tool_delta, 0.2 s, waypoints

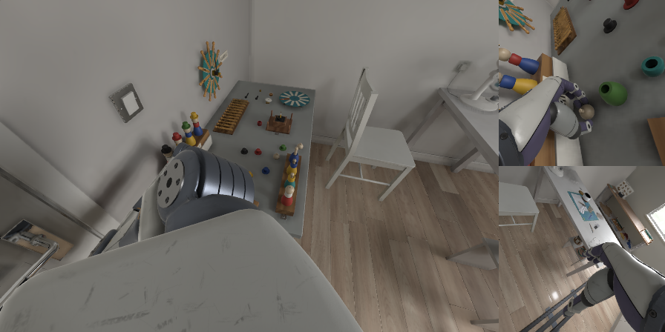R 517 195 174, 0 100 0, 94 0 33, 96, tips 15 -12 123, 21 106 124, 4 106 125, -13 107 122, -28 104 102. L -201 629 537, -15 99 2, -14 0 -99, 31, tips 15 -23 124, 24 -68 125, 6 -69 126, -10 -40 66, -22 -39 60. Base. Head 71 48. Camera 1435, 0 75 67, 100 0 0

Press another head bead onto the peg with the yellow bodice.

R500500500 L501500507500500500493t500496500i500505500m500505500r500500500l501500499 B500500500
